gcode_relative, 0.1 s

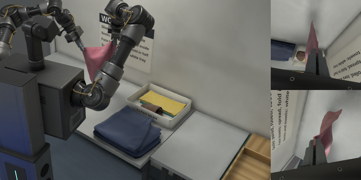R 600 -107 1116, 30 22 -93, -87 -32 -36, 3. L 583 90 1044, 13 -46 -88, 98 -4 17, 3. Base. Camera -896 -768 1847, 80 28 -54, 36 -93 5

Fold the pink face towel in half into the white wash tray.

T1 G91 G1 X2.0 Y-2.9 Z-3.2 A0.1 B0.4 C-1.3 S0.4
T2 G91 G1 X0.8 Y0.9 Z5.4 A1.9 B-1.0 C1.4 S0.0
